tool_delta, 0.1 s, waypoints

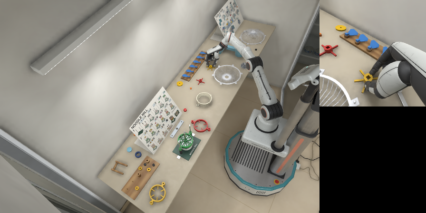R 246 1501 1538, -12 92 -36, -95 0 32, 8, tips 22 45 176, 22 87 178, 9 62 97, -14 57 87, -30 57 78. Base. Camera 1527, -13 80 59, 99 16 0

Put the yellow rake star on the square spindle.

R500500501501499500492t501512497i501491497m500500496r500501496l500501497 B500499500
